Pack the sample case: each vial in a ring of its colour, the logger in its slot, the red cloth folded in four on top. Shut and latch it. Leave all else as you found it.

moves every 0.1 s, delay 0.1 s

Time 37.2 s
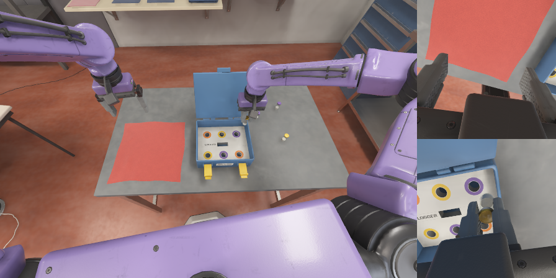C560 R533637351501600500600499504018e593546309 L435608338500600500598500518094e425511266 E490560

R450525495e458510522
R463533497e467515518
R478535498e476517514
R489532499e485516510
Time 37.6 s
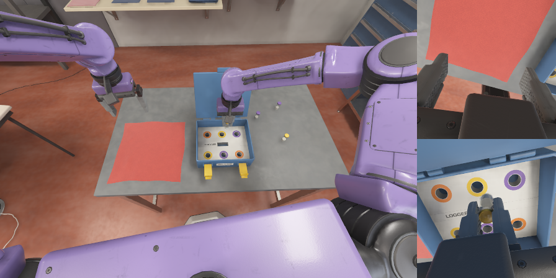C560 R518645350501600499600499504018e581550315 L435608338500600500598500518094e425511266 E490560

R496522500e492512506
hold
R500504500
hold
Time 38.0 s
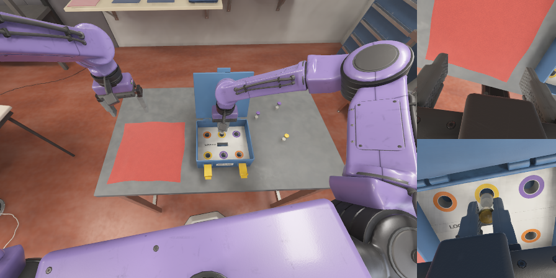C560 R516652349500600500600500504018e579553316 L435608338500600500598500518094e425511266 E490560

hold
R500505499
R500510498
R500515498
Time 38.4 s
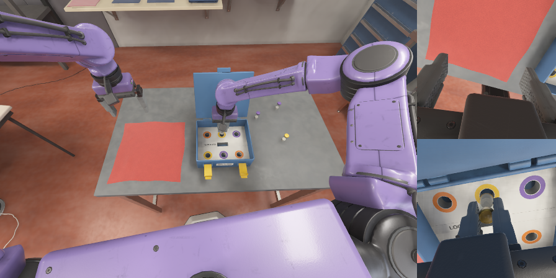C560 R516653349500600500600500504018e579553317 L435608338500600500598500518094e425511266 E490560

R500517499
R500517500
R500516500
R500511500
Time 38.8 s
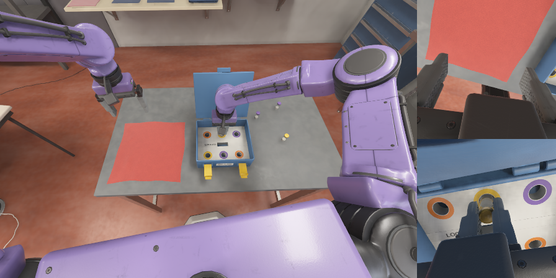C560 R516658349500600500600500504018e578555317 L435608338500600500598500518094e425511266 E490560

hold
hold
hold
hold
R501500499500500500513
